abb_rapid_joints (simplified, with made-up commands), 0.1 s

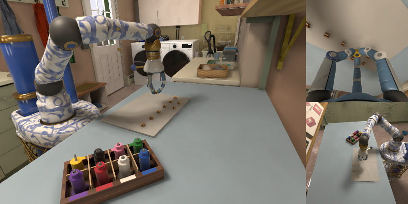R joints 11 52 84 93 -53 83 -20, 430 298 100, 1 0 -100, -14 99 0, 13, tips 0 -14 146, 12 6 146, -13 8 146. Torso joints 484. Base. Camera 876 -316 365, -55 74 -39, 81 58 -5
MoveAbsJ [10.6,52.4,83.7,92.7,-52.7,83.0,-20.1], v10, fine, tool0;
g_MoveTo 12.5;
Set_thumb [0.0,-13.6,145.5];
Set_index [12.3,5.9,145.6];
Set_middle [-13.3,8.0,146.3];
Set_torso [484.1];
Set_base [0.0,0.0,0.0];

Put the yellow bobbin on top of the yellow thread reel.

MoveAbsJ [20.8,50.0,86.0,98.5,-50.8,81.8,-16.6], v500, fine, tool0;
g_MoveTo 0.1;
Set_thumb [0.0,-3.1,140.0];
Set_index [-2.7,-0.4,137.5];
Set_middle [2.7,-2.4,136.9];
Set_base [-0.1,-0.1,0.0];
